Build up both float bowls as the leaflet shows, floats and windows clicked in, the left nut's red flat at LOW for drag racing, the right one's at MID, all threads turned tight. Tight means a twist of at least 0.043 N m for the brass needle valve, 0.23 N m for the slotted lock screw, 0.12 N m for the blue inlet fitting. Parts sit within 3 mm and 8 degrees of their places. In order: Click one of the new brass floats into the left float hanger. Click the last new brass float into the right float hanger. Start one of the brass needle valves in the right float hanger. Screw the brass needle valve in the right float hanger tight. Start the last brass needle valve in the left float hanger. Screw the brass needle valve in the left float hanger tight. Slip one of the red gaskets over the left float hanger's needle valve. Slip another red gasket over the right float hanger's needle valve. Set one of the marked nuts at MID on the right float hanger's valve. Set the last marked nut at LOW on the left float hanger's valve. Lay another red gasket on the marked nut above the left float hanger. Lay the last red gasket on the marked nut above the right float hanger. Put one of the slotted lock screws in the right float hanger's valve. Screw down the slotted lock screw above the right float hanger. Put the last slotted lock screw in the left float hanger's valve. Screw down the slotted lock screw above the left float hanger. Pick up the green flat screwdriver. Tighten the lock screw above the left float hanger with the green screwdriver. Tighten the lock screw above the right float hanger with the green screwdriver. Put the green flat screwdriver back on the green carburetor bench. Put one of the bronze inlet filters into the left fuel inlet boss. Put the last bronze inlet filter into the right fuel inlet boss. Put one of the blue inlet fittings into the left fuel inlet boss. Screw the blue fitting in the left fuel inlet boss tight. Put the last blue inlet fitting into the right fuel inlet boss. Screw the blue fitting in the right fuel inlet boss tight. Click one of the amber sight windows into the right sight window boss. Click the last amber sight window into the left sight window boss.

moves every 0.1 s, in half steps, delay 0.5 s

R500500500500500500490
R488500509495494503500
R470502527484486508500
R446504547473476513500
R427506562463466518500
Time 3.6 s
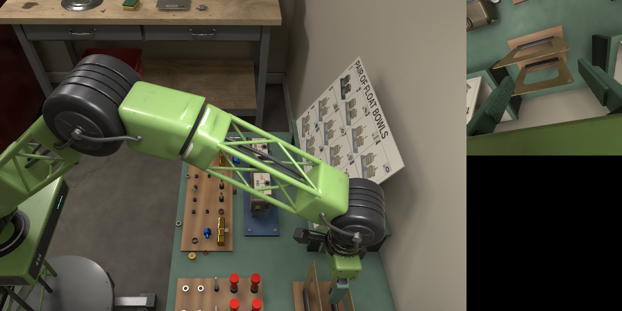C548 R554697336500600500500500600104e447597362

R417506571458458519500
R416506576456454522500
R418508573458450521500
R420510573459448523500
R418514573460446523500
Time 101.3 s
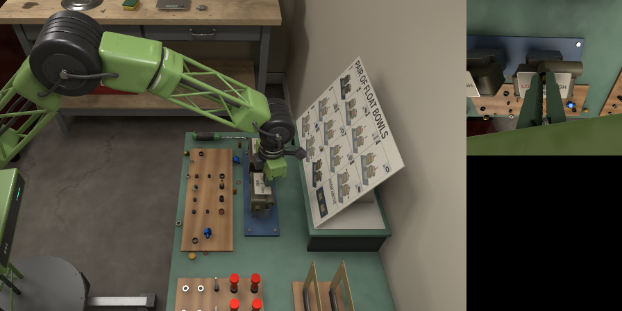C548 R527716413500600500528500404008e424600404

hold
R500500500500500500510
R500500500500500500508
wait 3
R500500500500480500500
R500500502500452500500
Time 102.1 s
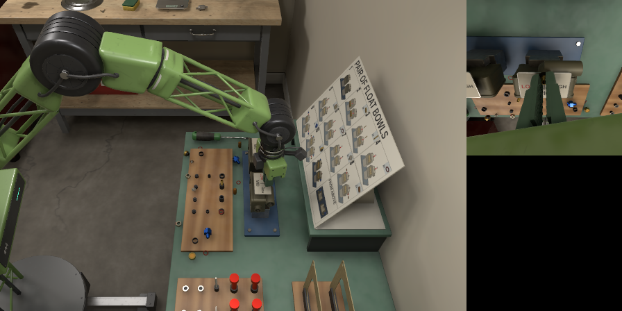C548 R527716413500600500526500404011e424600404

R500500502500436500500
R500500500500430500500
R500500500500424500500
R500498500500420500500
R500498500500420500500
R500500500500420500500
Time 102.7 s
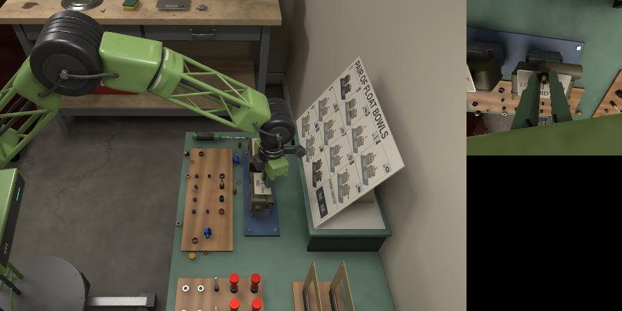C548 R527716413500600500543500410016e424600404

R500502500500420500500
R500500500500420500500
R500500500500420500500
R500500500500420500500
R500500500500420502500
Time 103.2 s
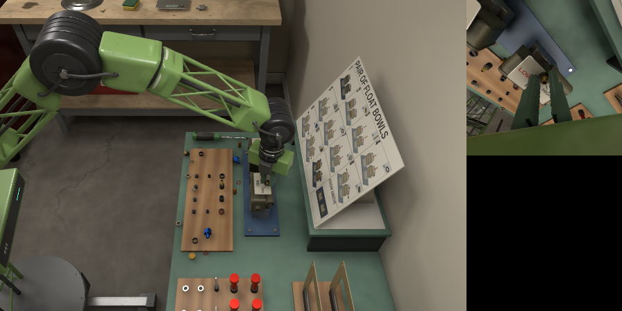C548 R527716413500600500593500462016e424600404

R500500500500420502500
R500500500500420500500
R500500500500420500500
R500500500500420500500
R500500500500420500500
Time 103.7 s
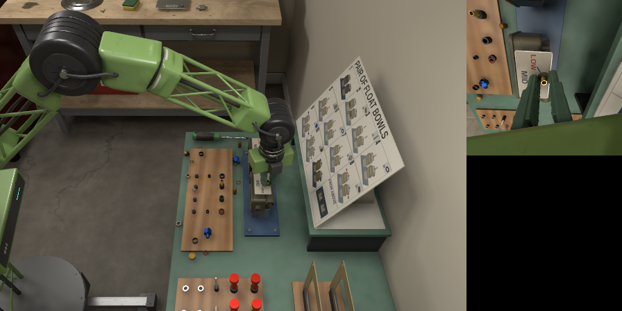C548 R527716413500600500592500538016e424600404

R498498500500420500500
R500500500500420500500
R500502500500420500500
R500500500500420500500
R500498500500422500500
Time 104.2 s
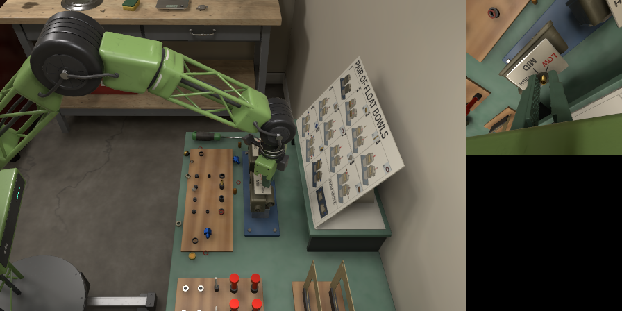C548 R527716413500600500539500592016e424601404

R500500500500442500500
R500500500500474500500
R500500500
R500500500500500500484
hold
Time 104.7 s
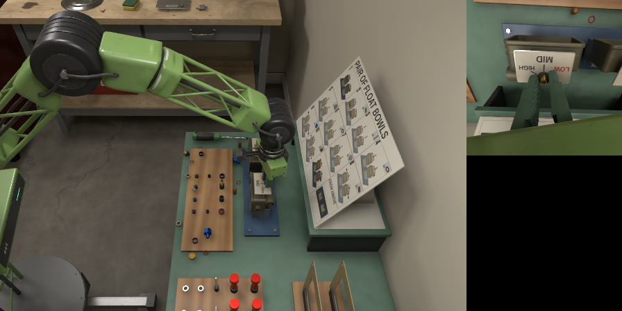C548 R527716413500600500463500593016e424600404

hold
hold
hold
R500500500500522500500
R500500500500556500500
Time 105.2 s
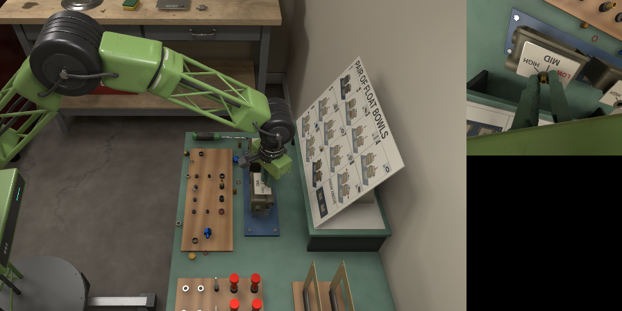C548 R527716413500600500440500580016e424600404

R500500502500576500500
R500500502500580500500
R498500502500580500500
R498500502500580500500
R498500502502580500500
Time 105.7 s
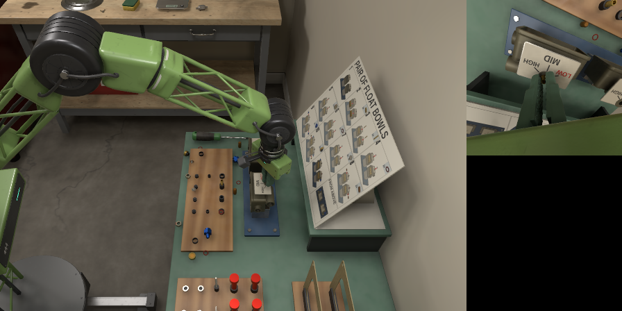C548 R527716413500600500446500584008e424600404

R500500502502580500500
R500500502500580500500
R500500502500580500500
R498500502500580500500
R500500502500580500500
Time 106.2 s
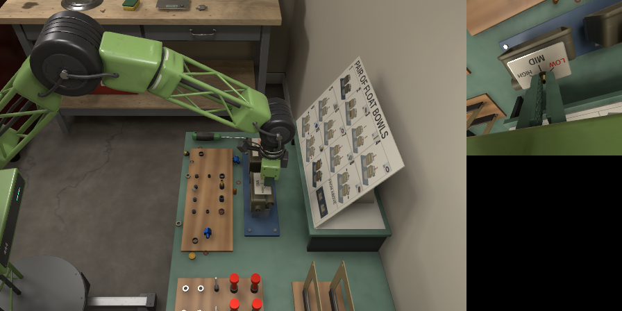C548 R527716413500600500518500598008e424600404

R500500502502580500500
R500500502502580500500
R500500502500580500500
R500500502500580500500
R500500500500580500500
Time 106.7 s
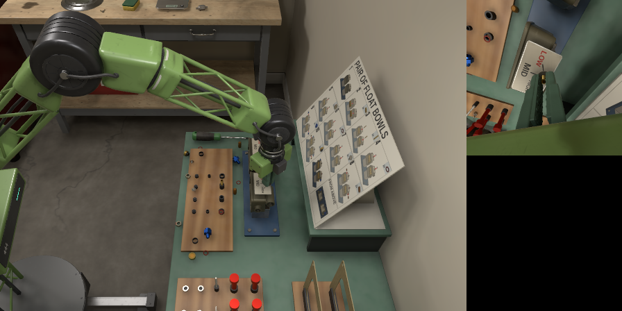C548 R527716412500600500582500558008e424600404

R500500500500580500500
R500500500500580500500
R500500500500580500500
R498500500500580500500
R498500500500580500500
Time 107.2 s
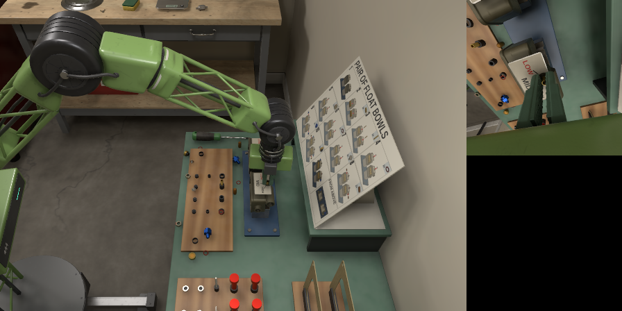C548 R527716413500600500599500484008e424600404

R498500500500574502500
R500500502500544502500
R500500502500514500510
R500500502500500498508
R500500502500498500500
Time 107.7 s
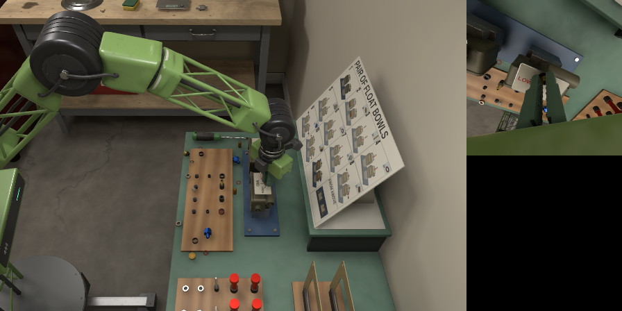C548 R527716413500600500559500420008e424600404

hold
R500500498
hold
hold
hold
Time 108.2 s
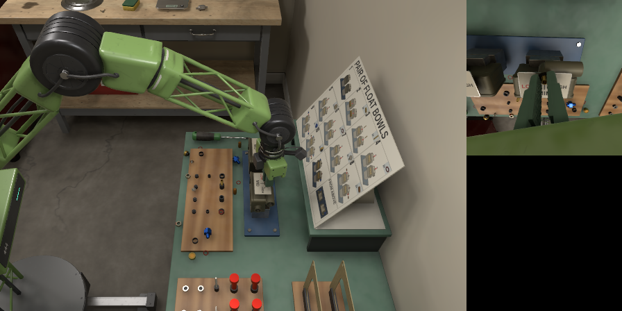C548 R527716413500600500528500404016e424600404

R494478504500496500500
R487458509500488500500
R461462522500464498500
R438486536500442498500
R431502542500432498500
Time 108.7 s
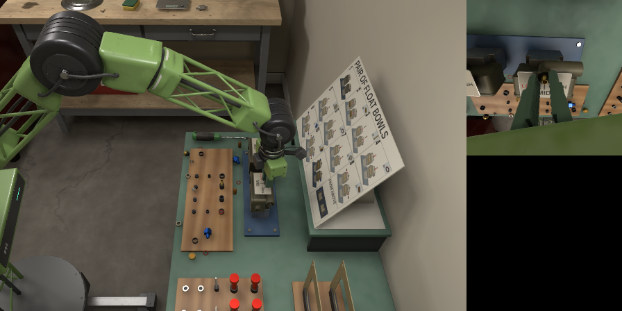C548 R527716413500600500529500404016e424600404

R432516538500430498500
R438530536500430500500
R440540536500432500500
R444552532498432502500
R446556529498434502500
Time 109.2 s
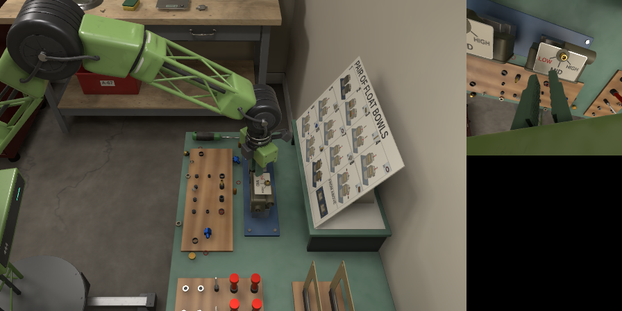C548 R516709419501600500558499419016e416593406

R456558527500444502500
R467556518500456502500
R483548511500476502500
R492534504500492502500
R498518500
